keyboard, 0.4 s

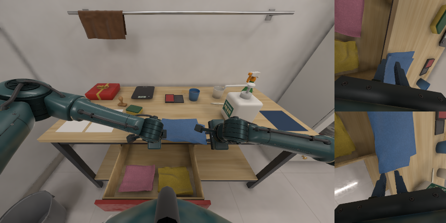R 193 415 340, -2 82 57, -1 -57 82, 23. L -48 417 343, -1 82 57, 0 -57 82, 23. Base. Head 0 38. Camera 1219, 0 62 79, 100 0 0

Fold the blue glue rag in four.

R> d19 r33 w17 k10 L> a32 r35 w25 k11
